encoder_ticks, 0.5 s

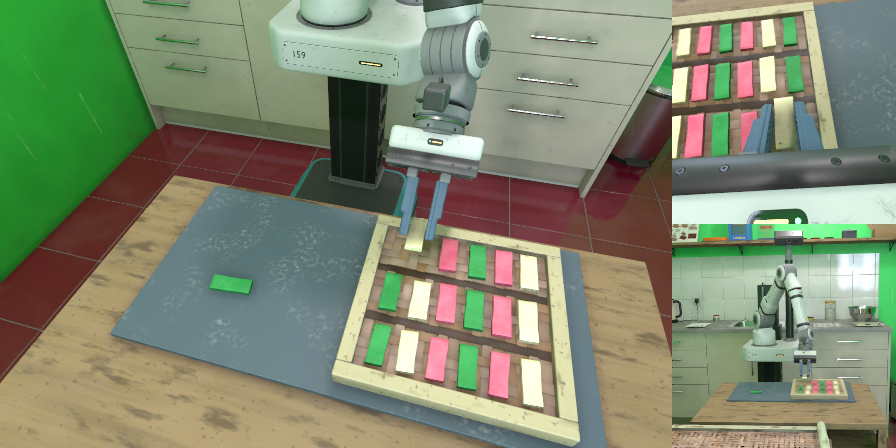R joints -38 40 117 60 -29 -29, 587 288 850, 70 1 -71, 3 -100 1, 21. Torso joints 485. Camera 955 308 1242, -64 -23 -73, -31 95 -2
1621,2508,3375,2726,1719,1717,21,485

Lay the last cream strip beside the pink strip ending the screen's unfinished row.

1607,2515,3371,2724,1718,1725,17,485
